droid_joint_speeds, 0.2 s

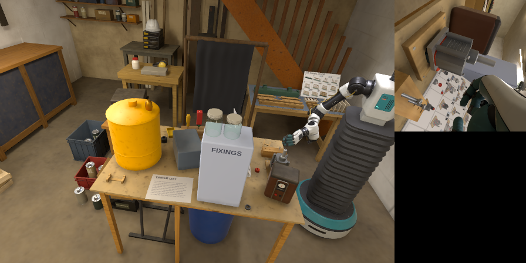R joints -13 30 106 -36 -50 -2, 413 -496 149, 17 -89 -41, 98 19 0, 9, tips 18 30 106, 18 65 108, 6 43 74, -10 40 66, -22 39 60. Torso joints 410. Base. Camera 1763 -425 1038, -72 -39 -57, -51 86 5

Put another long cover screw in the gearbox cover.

[-0.09, -0.09, -0.30, -0.32, 0.22, 0.39, 0.91, 0.000, 0.000, 0.000, 0.000, 0.000, 0.000, 0.000, 0.000, 0.000, 0.000, 0.000, 0.000, 0.000, 0.000, 0.000, 0.000, 0.000, 0.000, 0.00]
